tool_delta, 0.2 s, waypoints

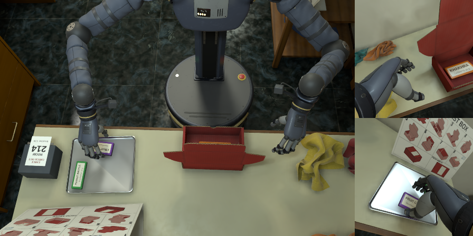R -354 1158 440, 14 99 -2, -14 0 -99, 65, tips 15 7 124, 21 86 126, 4 86 126, -13 87 121, -27 89 109. L 260 1099 431, -37 93 3, 1 -3 100, 80, tips 15 1 124, 21 -94 125, 4 -94 126, -13 -94 122, -27 -92 108. Base. Camera 1218, -6 90 42, 100 7 0

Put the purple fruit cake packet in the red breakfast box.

R499500504500500500501t500500500m500501500r500500500 L500500500500500500499t500500500i500500500m500500500r500500500l499497498 B500500500
